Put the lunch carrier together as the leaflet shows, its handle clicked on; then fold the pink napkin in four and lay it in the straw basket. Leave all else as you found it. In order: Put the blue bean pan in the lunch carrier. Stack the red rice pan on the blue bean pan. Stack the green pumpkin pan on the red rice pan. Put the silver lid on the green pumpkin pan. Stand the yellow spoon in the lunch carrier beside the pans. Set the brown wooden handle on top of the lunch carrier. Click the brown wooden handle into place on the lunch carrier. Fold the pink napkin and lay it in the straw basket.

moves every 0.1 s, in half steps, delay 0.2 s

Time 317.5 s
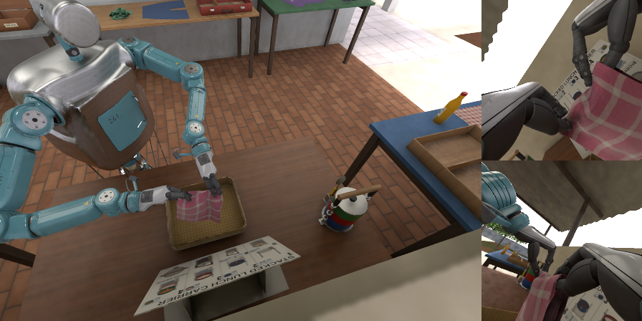C553 R464657332577561519563425482000t516536625i521550625m508548626e343642303 L486661339532583454469556577000t515465626i521451625m503451627e458622452

L502502496498500498500
L500500500
hold
hold
hold
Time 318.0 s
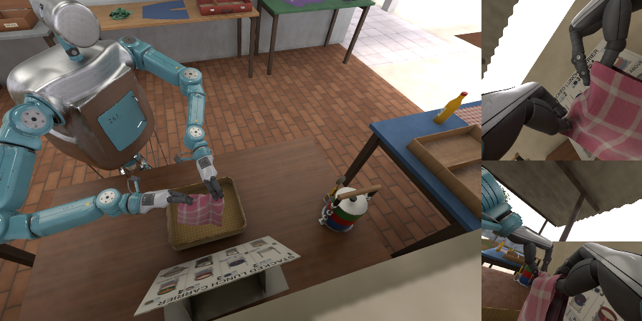C553 R465658330577562519564427477000t516536625i521550625m508548626e345641302 L487662337534580451469559575000t515465626i521451625m503451627e456627450

hold
hold
hold
hold
R500498500
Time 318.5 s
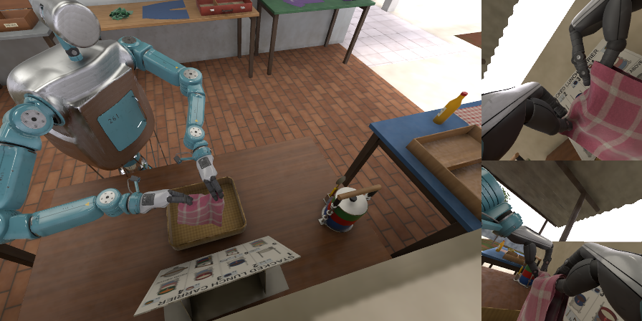C553 R465658330577562519564427477000t516536625i521550625m508548626e345641302 L487662337534580451469559575000t515465626i521451625m503451627e456627450

hold
hold
hold
hold
hold
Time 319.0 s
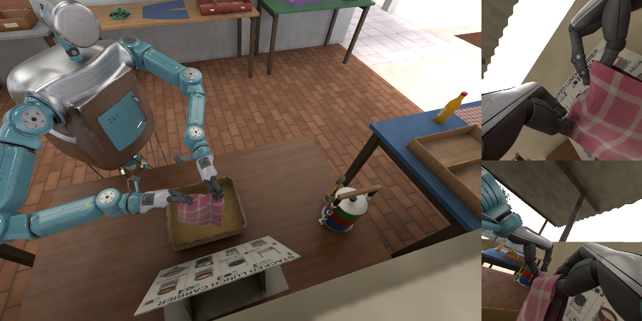C553 R465657330577562519564427477000t516536625i521550625m508548626e345641302 L487662337534580451469559575000t515465626i521451625m503451627e456627450

hold
hold
hold
hold
hold
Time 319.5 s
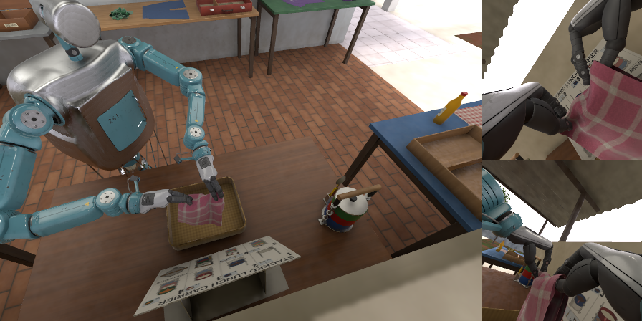C553 R465657330577562519564427477000t516536625i521550625m508548626e345641302 L487662337534580451469559575000t515465626i521451625m503451627e456627450

hold
hold
hold
hold
hold
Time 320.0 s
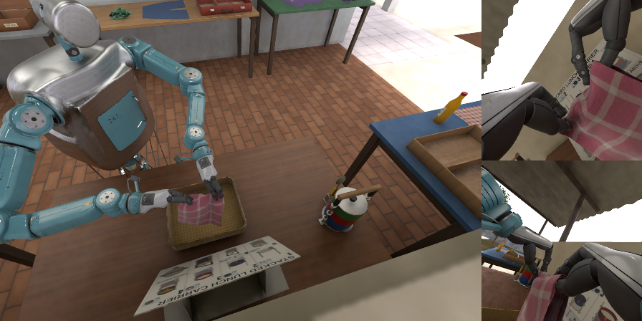C553 R465657330577562519564427477000t516536625i521550625m508548626e345641302 L487662337534580451469559575000t515465626i521451625m503451627e456627450

R502506502496496500500 L502504500
R502514502490492498500 L502508502
R502520500486488497500 L502512502
R502522498482484497500 L502512500500500498500
R504524494478482497500 L504514496e494506494
R506526492476482497500 L504516492498500498500e492512490
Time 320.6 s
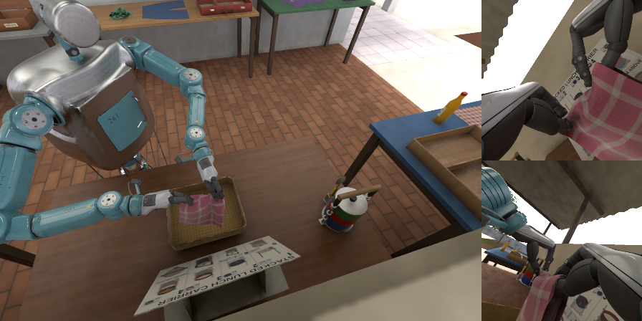C553 R466660330576562519564425485000t516536625i521550625m508548626e345643303 L488663337534580451469559575000t515465626i521451625m503451627e456628450

R505526486476480497500 L505520486494502498500e485522487
R507526480476480495500 L507520482494502498500e481528481
R509522474478480495500 L507518480494502498500e477528475
R509520472480482497500 L507518478492502496500e473528473
R507514476482486499500 L507516478e469526474
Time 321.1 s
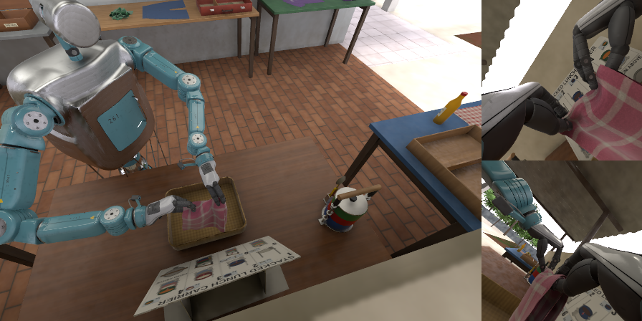C553 R467666327575563518562423513000t516536625i521550625m508548626e345650307 L489668334535578448471562573000t515465626i521451625m503451627e453632447

R505512480486488499500 L505514484496500498500e473522477
R503506488492492498500 L502508492e485512487
hold
L500500500
hold
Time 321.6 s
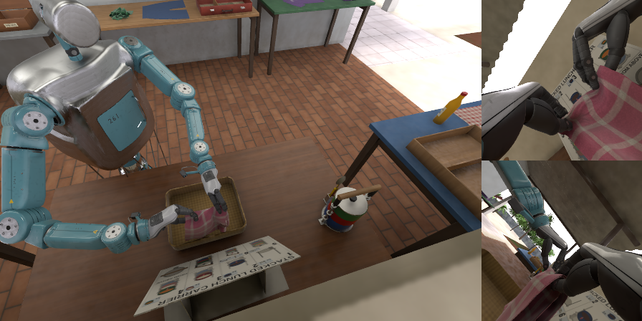C553 R469670321574564519557424532000t516536625i521550625m508548626e349655310 L490672329536575445473565571000t515465626i521451625m503451627e446638441

hold
hold
hold
hold
hold
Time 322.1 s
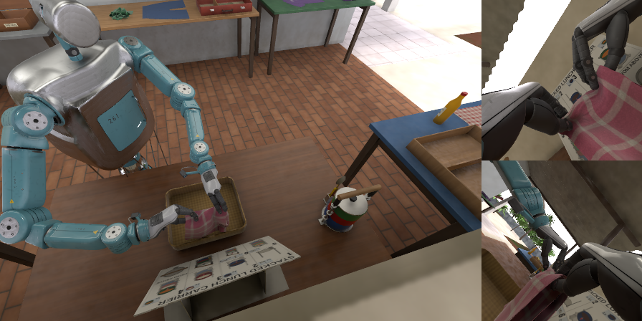C553 R469670321574564519557424532000t516536625i521550625m508548626e350655310 L490672329536575445473565571000t515465626i521451625m503451627e446638441

hold
hold
hold
hold
hold
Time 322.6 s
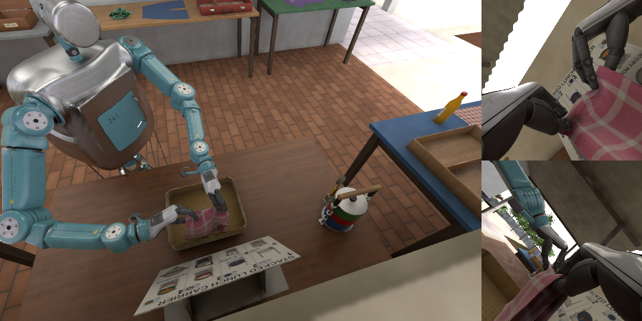C553 R469670321574564519557424532000t516536625i521550625m508548626e350655310 L490672329536575445473565571000t515465626i521451625m503451627e446638441

R500508500 L500506500
R500516500 L500514500
R500522504498500502500 L498522502
R498524506498500504500 L498522506502500502500
R495526516 L497524514504500502500
R493526528498500504500 L495524522506498502500
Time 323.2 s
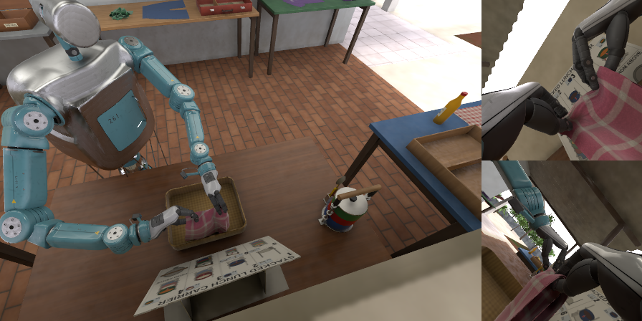C553 R469673322574565518558425532000t516536625i521550625m508548626e350656311 L490674329536575445473565571000t515465626i521451625m503451627e445640441

R490526541498500506500 L492526532510498504500
R486524549498500506500 L490526541512498505500
R485528553498500506500 L488530543514498507500
R487532553498500506500 L488532543516500507500
R486536549500500506500 L490534541518500509500
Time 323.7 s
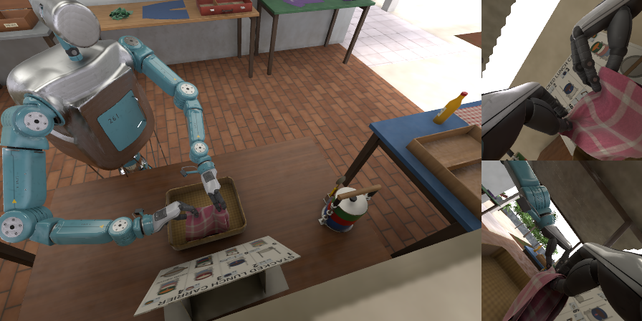C553 R466680330571568518561428533000t516536625i521550625m508548626e348657311 L489681336535580450470559575000t515465626i521451625m503451627e449641447

R488538547500500506500 L490538539519502511500
R488538545498500506500 L490540537519502511500
R490538543 L490540535521502511500e514466503
R488540541498500504500 L490540535521502513500e512462497
R488540541498500506500 L492538532521502513500
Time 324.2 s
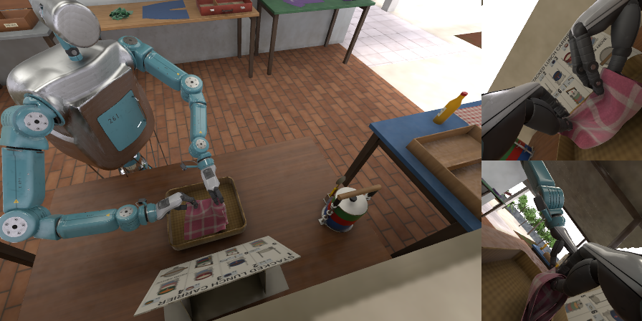C553 R463690343567572516565432534000t516536625i521550625m508548626e347658312 L485691348527589464466544583000t515465626i521451625m503451627e455636454

R490534539498500506500 L492536532521502511500
R492532536498498506500 L493534530521502511500
R492530534498498506500 L493532528521500511500
R492528532498500506500 L493528526518500509500e500488490
R491526530500500506500 L495526524516500507500e500502498
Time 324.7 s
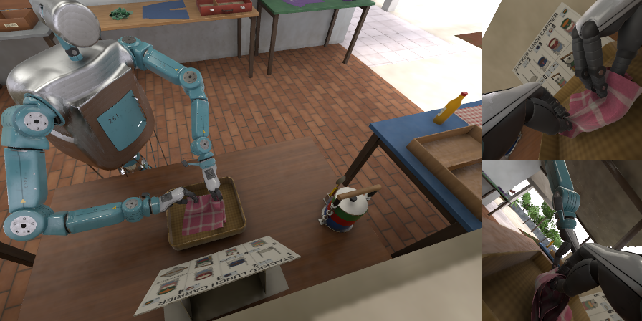C553 R460700353564575516568435535000t516536625i521550625m508548626e348660313 L482702357517597481464524590000t515465626i521451625m503450627e457628452

R493522528500500506500 L495524522514500507500e498506500
R493518522498500504500 L495520518512500507500e498506498
R495514518498500504500 L495516514510500506500e498506498
R496510510 L496510508506500504500e498506498
Re504496498
